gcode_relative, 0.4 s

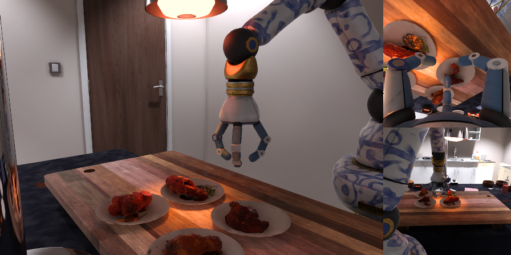R 479 -151 185, -1 1 -100, -12 99 1, 48, tips 0 -32 135, 28 16 135, -27 16 136. Camera 956 288 377, -60 -78 -18, -79 61 0

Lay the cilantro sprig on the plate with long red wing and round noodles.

G91 G1 X-47.1 Y51.3 Z28.2 A-0.3 B0.0 C0.0 S74.5
M100 (thumb) 0.0 -9.2 7.6
M100 (index) 5.5 3.1 5.5
M100 (middle) -5.4 2.6 5.8
